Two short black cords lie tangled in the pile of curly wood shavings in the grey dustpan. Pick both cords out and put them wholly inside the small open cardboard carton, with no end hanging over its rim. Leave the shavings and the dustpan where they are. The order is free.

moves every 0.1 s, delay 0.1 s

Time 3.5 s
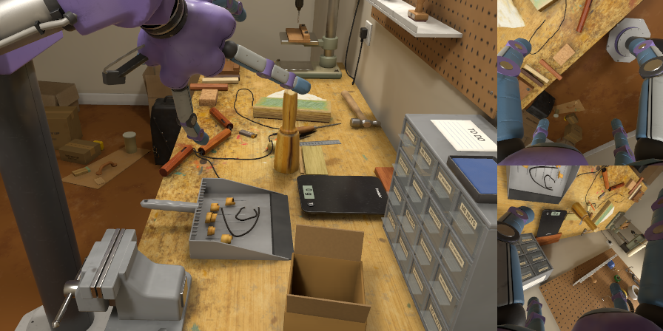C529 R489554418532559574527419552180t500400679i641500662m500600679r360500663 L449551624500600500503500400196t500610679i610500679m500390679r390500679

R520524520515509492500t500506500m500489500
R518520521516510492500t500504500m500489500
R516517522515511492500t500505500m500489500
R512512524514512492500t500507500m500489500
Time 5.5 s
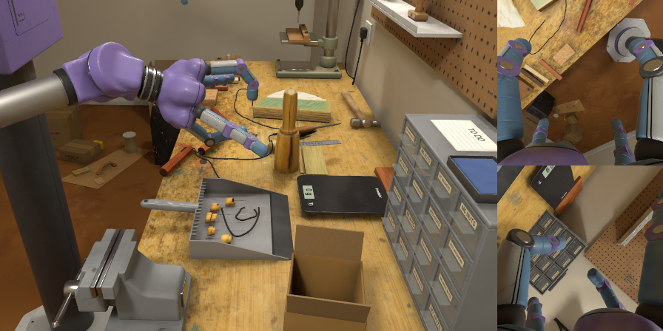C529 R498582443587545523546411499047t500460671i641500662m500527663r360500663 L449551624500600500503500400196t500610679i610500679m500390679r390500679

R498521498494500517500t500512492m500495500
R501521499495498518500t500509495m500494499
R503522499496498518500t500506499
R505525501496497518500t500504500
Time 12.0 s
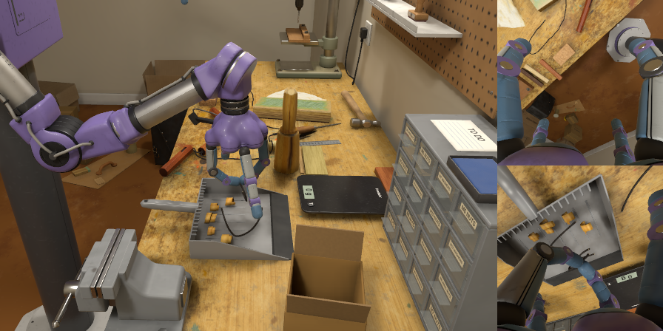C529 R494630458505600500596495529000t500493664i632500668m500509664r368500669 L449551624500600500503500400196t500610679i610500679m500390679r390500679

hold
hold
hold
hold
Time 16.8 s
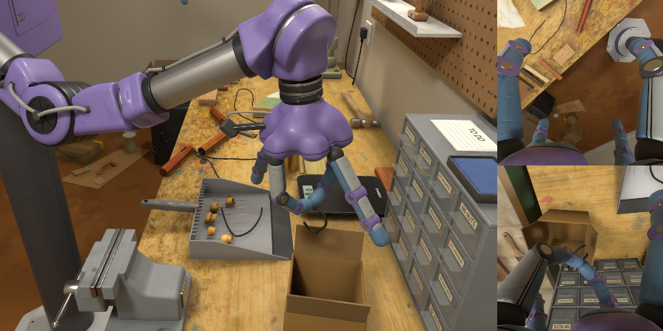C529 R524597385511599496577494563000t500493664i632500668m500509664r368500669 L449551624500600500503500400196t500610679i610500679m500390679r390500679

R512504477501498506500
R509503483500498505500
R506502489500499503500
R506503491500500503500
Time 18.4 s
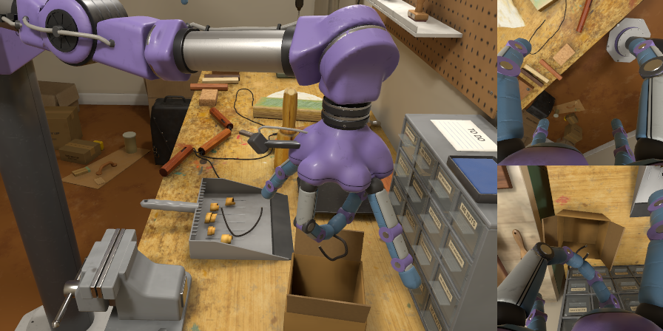C529 R529599375500600500575500566000t500493664i632500668m500509664r368500669 L449551624500600500503500400196t500610679i610500679m500390679r390500679

hold
hold
hold
hold
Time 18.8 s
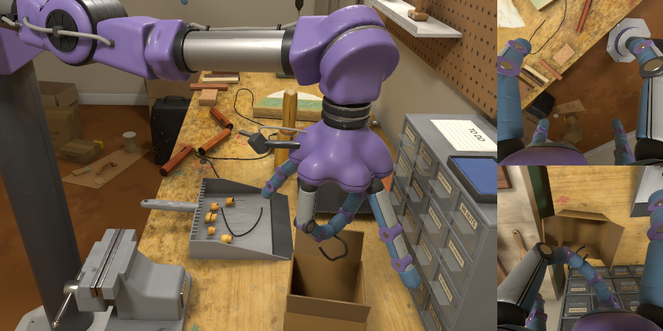C529 R529599375500600500575500566000t500493664i632500668m500509664r368500669 L449551624500600500503500400196t500610679i610500679m500390679r390500679

hold
hold
hold
hold
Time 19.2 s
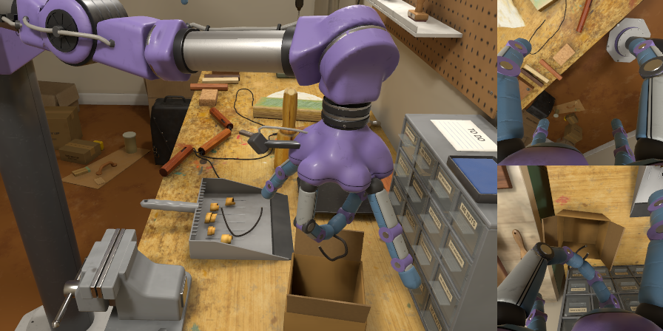C529 R529599375500600500575500566000t500493664i632500668m500509664r368500669 L449551624500600500503500400196t500610679i610500679m500390679r390500679

hold
hold
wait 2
R501510500500500498500
R501522500499500496500
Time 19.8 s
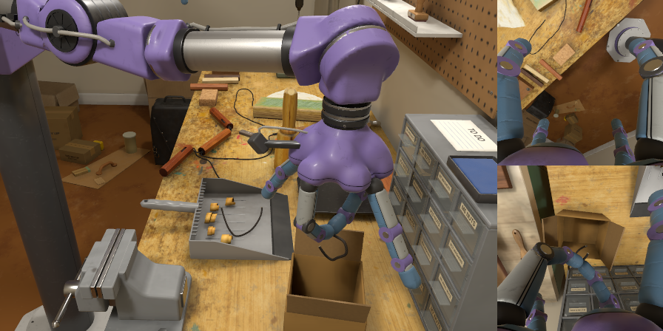C529 R529601375501600499575499566000t500493664i632500668m500509664r368500669 L449551624500600500503500400196t500610679i610500679m500390679r390500679

R501534501498500496500
R502538501498500496500
R501539501
R501536500
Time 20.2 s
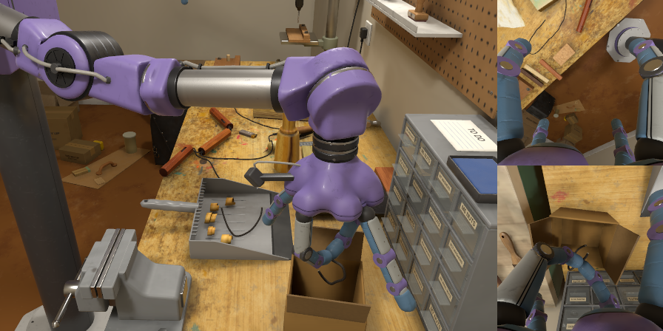C529 R530615375505600497575498566000t500493664i632500668m500509664r368500669 L449551624500600500503500400196t500610679i610500679m500390679r390500679

R501528500501500500500
R501519500
R500510500500500500500
hold
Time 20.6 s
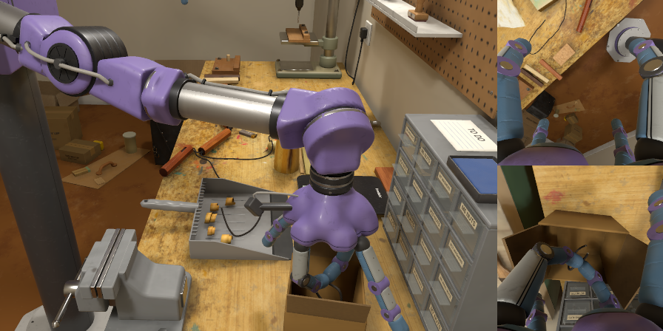C529 R530624375505600498575497566000t500493664i632500668m500509664r368500669 L449551624500600500503500400196t500610679i610500679m500390679r390500679

hold
hold
Rr497500498
R500499500t500501498i503500498m500498497
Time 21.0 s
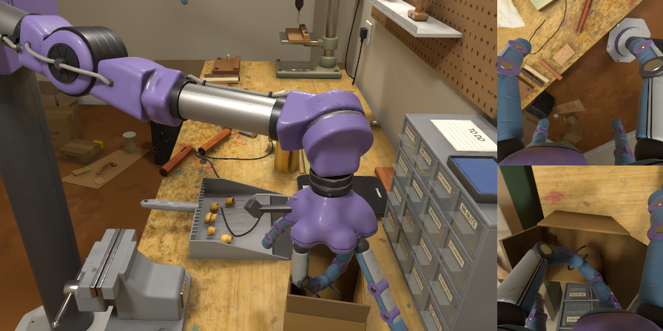C529 R530624375505600498575498566000t500493664i632500668m500509664r367500669 L449551624500600500503500400196t500610679i610500679m500390679r390500679

R500498500t500494498i509500494m500504498r488500490
R500497500t500489499i513500490m500509499r490500492
R500491500500500499500t500489500i510500491m500510500r493500494
R499483501499500498500r495500496
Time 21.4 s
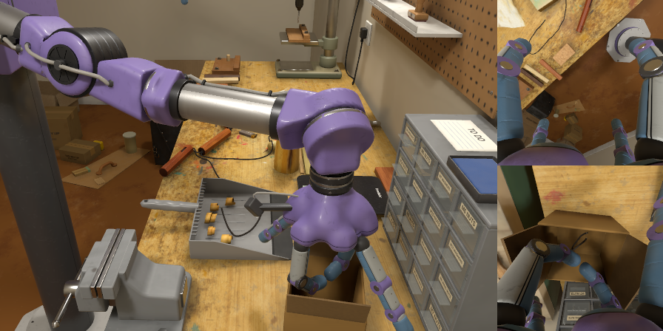C529 R530621375506600498575497566015t500482663i642500661m500517662r359500662 L449551624500600500503500400196t500610679i610500679m500390679r390500679

R496475505499502497500t500498500i505500496r495500495
R494470510499504496500i505500496
R491470516500506497500
R487474525501510497500
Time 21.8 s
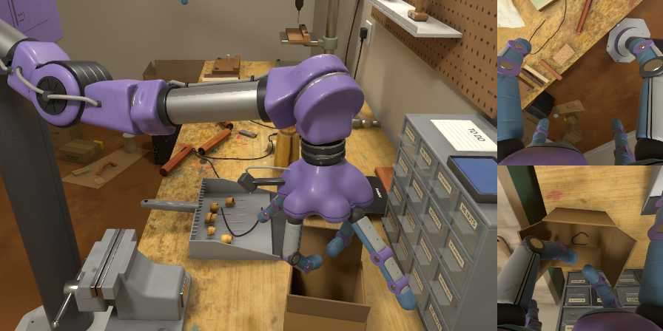C529 R527609380511599495580494560018t500481663i645500658m500519663r354500658 L449551624500600500503500400196t500610679i610500679m500390679r390500679

R483480532502514497500
R480488536502517498500
R480495537503518499500
R481501537504518499500
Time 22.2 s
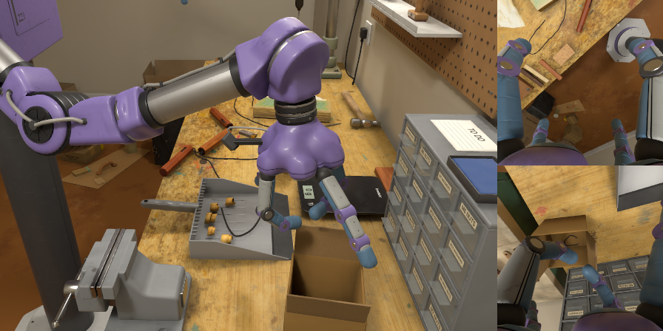C529 R519604395515599494591489539018t500481663i646500657m500519663r354500657 L449551624500600500503500400196t500610679i610500679m500390679r390500679

R481504535505518499500
R482507534505519500500
R483508534505519501500
R484510533505519501500
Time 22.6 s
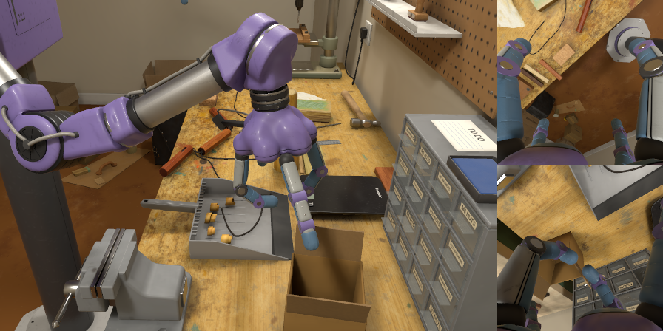C529 R512607410515599496598486512018t500481663i646500657m500519663r354500657 L449551624500600500503500400196t500610679i610500679m500390679r390500679

R484513532505519502500
R484515531504519503500
R485517531504518503500
R485520531504518503500
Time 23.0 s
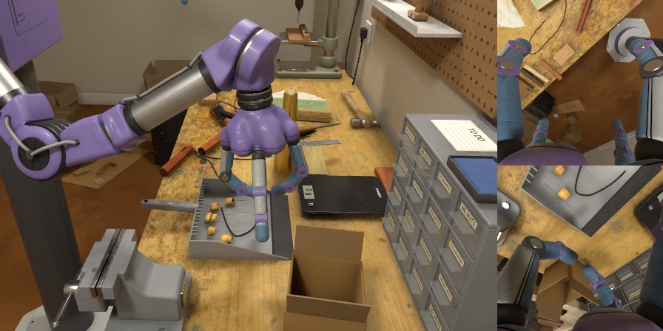C529 R505614423511599497598488483018t500481663i646500657m500519663r354500657 L449551624500600500503500400196t500610679i610500679m500390679r390500679

R484524530503518504500
R485530529503518505500
R486535527503516505500
R490535521502513506500
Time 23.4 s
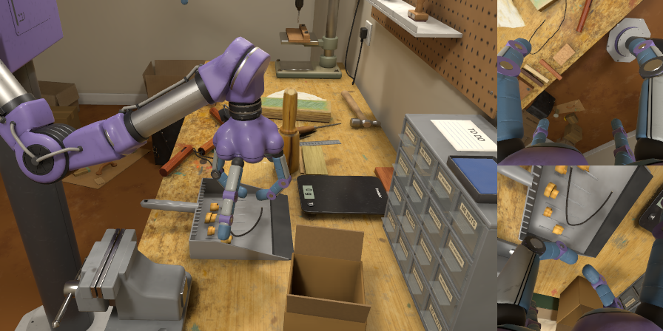C529 R499625434505600499592495461018t500481663i646500657m500519663r354500657 L449551624500600500503500400196t500610679i610500679m500390679r390500679

R493530514501510506500
R497518507
hold
R500500500
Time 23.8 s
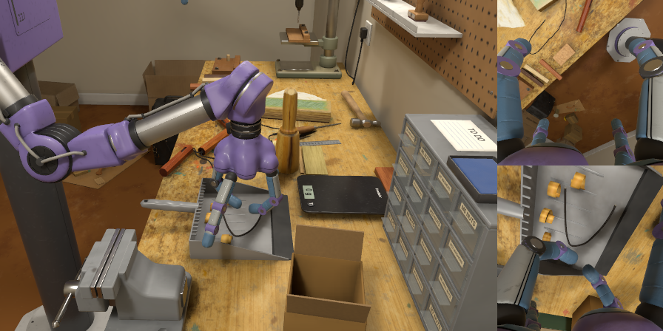C529 R497633438500600500588500453018t500481663i646500657m500519663r354500657 L449551624500600500503500400196t500610679i610500679m500390679r390500679

hold
hold
R501511500
R502523500
R502529500
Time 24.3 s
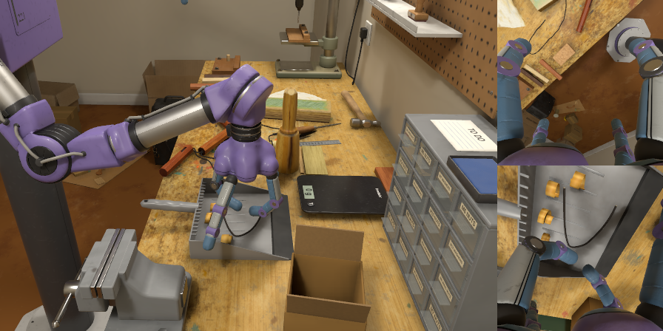C529 R498638438500600500588500453018t500481663i646500657m500519663r354500657 L449551624500600500503500400196t500610679i610500679m500390679r390500679

R502527500
R501523500
R500517500
R500512500
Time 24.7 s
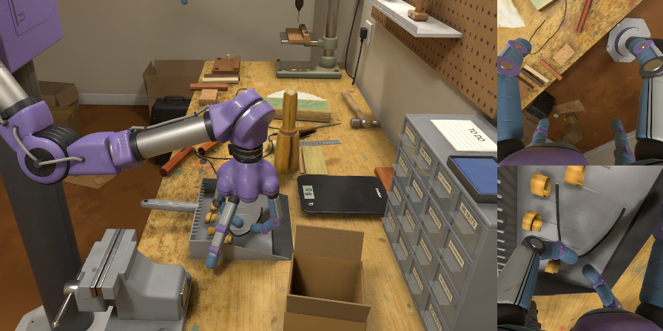C529 R498648438500600500588500453018t500481663i646500657m500519663r354500657 L449551624500600500503500400196t500610679i610500679m500390679r390500679

R500508501
R500505500
R500503500
hold
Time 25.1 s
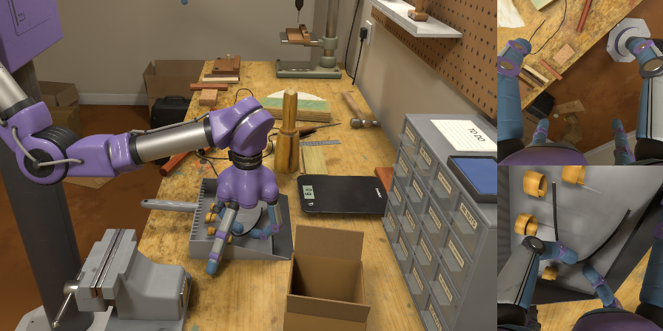C529 R499650438500600500589500453017t500482662i646500657m500519662r354500657 L449551624500600500503500400196t500610679i610500679m500390679r390500679

hold
Rt500505500m500496500
hold
Rm500496501
Rt500504501m500496501
Rt500504501m500496501
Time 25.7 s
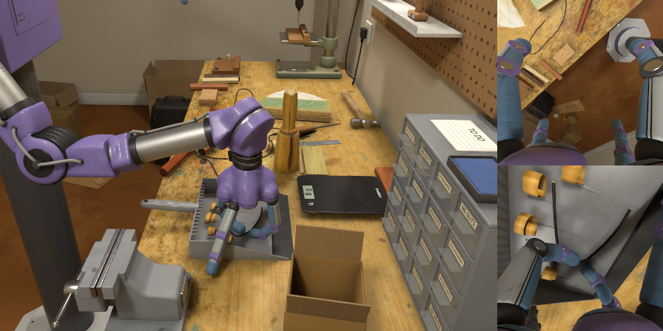C529 R499650438500600500588500453007t500487662i646500657m500514662r354500657 L449551624500600500503500400196t500610679i610500679m500390679r390500679

Rt500504501m500496501
Rt500505500m500495500
Rt500505500m500495500
Rt500504500m500495501
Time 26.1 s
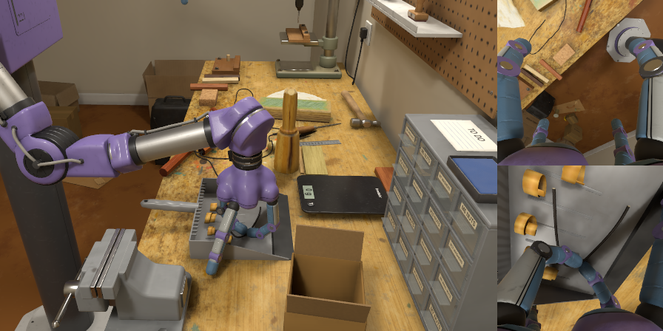C529 R499650438500600500588500453000t500492663i646500657m500509663r354500657 L449551624500600500503500400196t500610679i610500679m500390679r390500679

Rt500501499m500498499r500500501
Rt500503497i497500503m500495496r504500504
Rt500504497i495500505m500495496r506500505
R499499500i494500505r508500506
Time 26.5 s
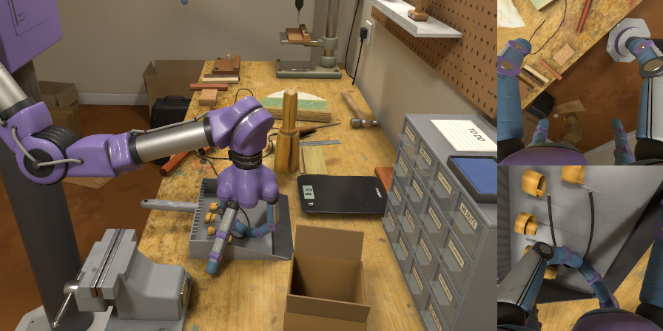C529 R499650438500600500588500453000t500492664i644500659m500509663r357500660 L449551624500600500503500400196t500610679i610500679m500390679r390500679

R500494500i495500504r507500506
R500485500i497500502r507500505
R500476500r506500505
R500469500500500498500i502500498r502500501
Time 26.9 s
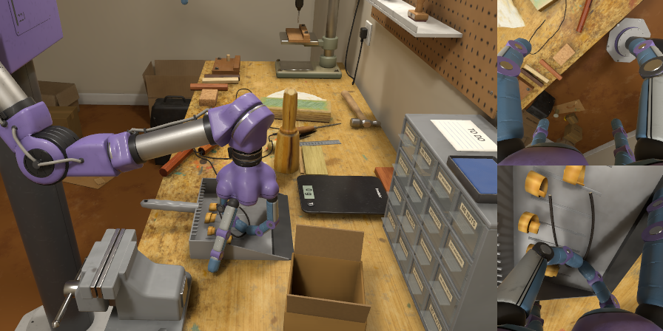C529 R498644438501600500588499453000t500493664i634500667m500509664r366500667 L449551624500600500503500400196t500610679i610500679m500390679r390500679

R500462500499500495500r502500501
R499456500499500492500r501500500
R499452500499500490500i505500496r502500501
R499453500499500490500
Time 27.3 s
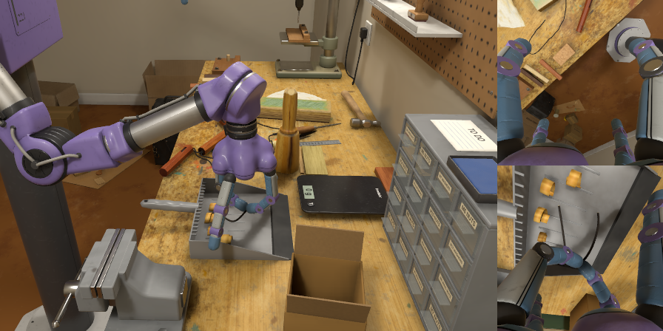C529 R498628438510600498588491453000t500493664i633500669m500509664r368500668 L449551624500600500503500400196t500610679i610500679m500390679r390500679

R499456500499500491500
R499463500500500492500
R500470500500500494500
R500480500500500496500
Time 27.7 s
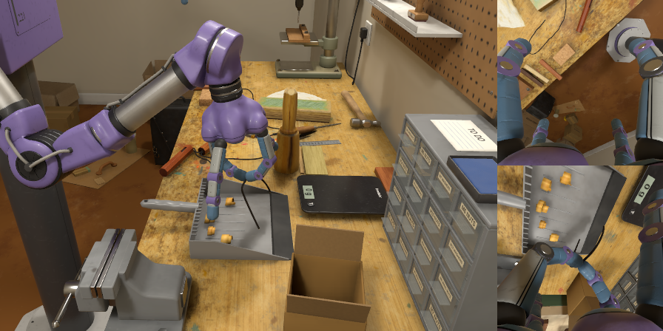C529 R498609438524597497586477454000t500493664i633500668m500509664r368500668 L449551624500600500503500400196t500610679i610500679m500390679r390500679

R500491500
hold
hold
hold
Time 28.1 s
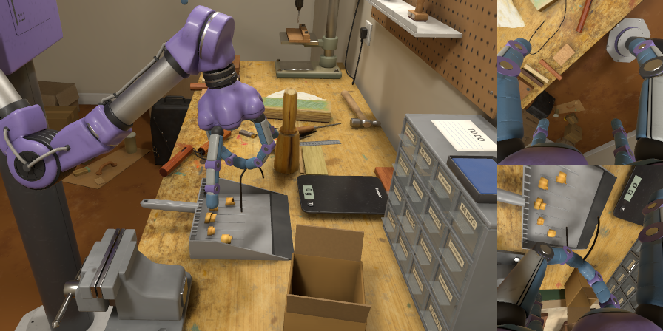C529 R498607438526597497585476454000t500493664i633500668m500509664r368500668 L449551624500600500503500400196t500610679i610500679m500390679r390500679

hold
hold
hold
hold
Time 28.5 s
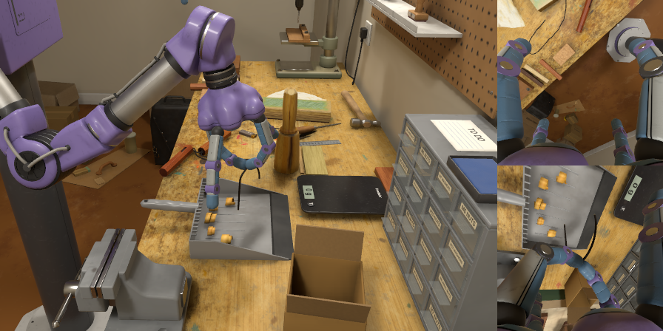C529 R498607438526597497585476454000t500493664i633500668m500509664r368500668 L449551624500600500503500400196t500610679i610500679m500390679r390500679

hold
hold
hold
hold
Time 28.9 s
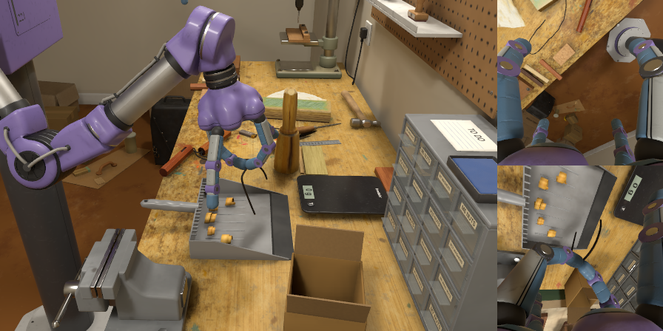C529 R498607438526597497585476454000t500493664i633500668m500509664r368500668 L449551624500600500503500400196t500610679i610500679m500390679r390500679

hold
hold
hold
hold
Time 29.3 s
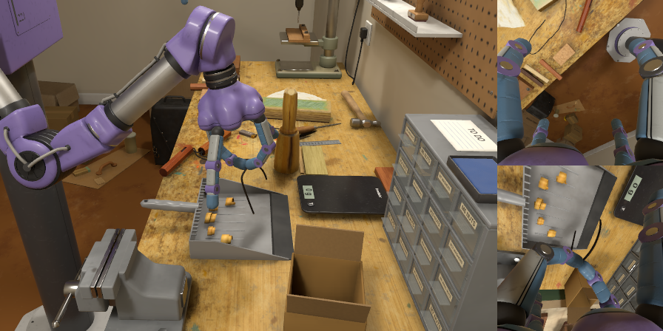C529 R498607438526597497585476454000t500493664i633500668m500509664r368500668 L449551624500600500503500400196t500610679i610500679m500390679r390500679

hold
hold
hold
hold
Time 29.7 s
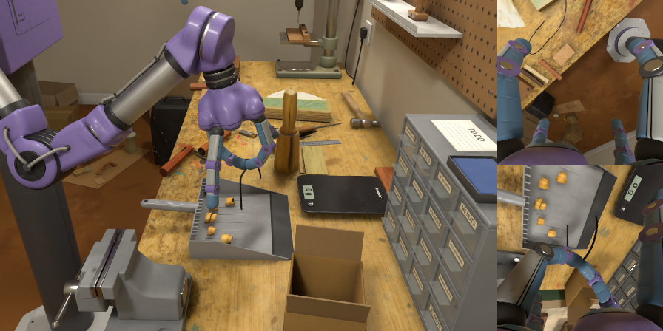C529 R498607438526597497585476454000t500493664i633500668m500509664r368500668 L449551624500600500503500400196t500610679i610500679m500390679r390500679

hold
hold
hold
hold
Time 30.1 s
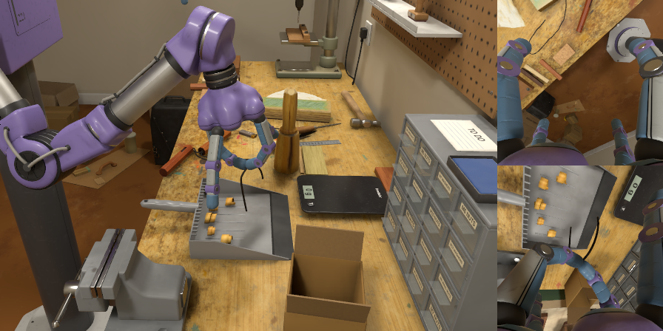C529 R498607438526597497585476454000t500493664i633500668m500509664r368500668 L449551624500600500503500400196t500610679i610500679m500390679r390500679

hold
hold
hold
hold
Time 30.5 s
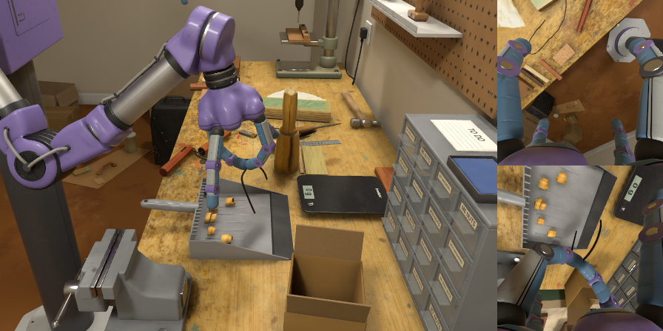C529 R498607438526597497585476454000t500493664i633500668m500509664r368500668 L449551624500600500503500400196t500610679i610500679m500390679r390500679

hold
hold
hold
hold
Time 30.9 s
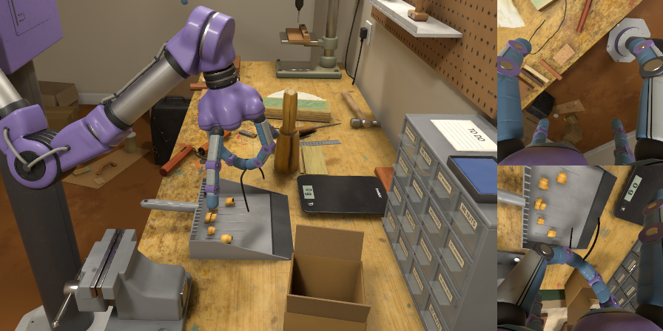C529 R498607438526597497585476454000t500493664i633500668m500509664r368500668 L449551624500600500503500400196t500610679i610500679m500390679r390500679

hold
hold
hold
hold
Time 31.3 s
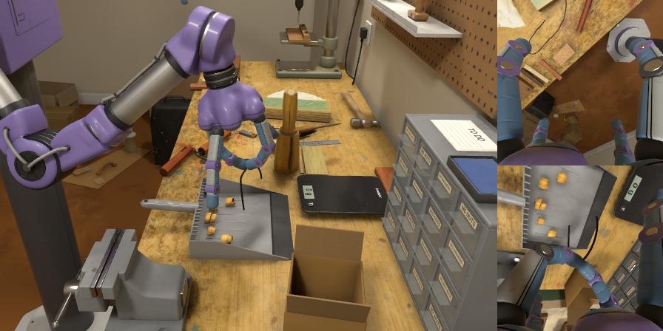C529 R498607438526597497585476454000t500493664i633500668m500509664r368500668 L449551624500600500503500400196t500610679i610500679m500390679r390500679

hold
hold
hold
hold
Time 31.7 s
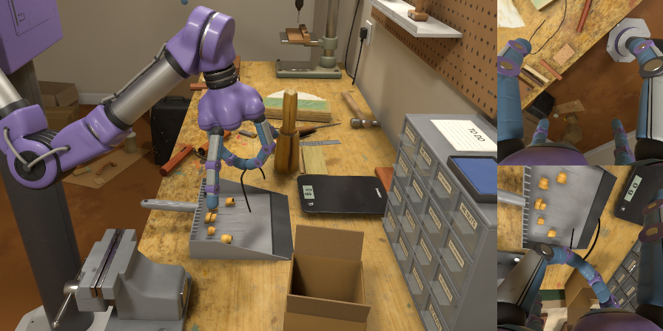C529 R498607438526597497585476454000t500493664i633500668m500509664r368500668 L449551624500600500503500400196t500610679i610500679m500390679r390500679

hold
R501488498500501497500
R501476495500503494500
R504465488500505492500
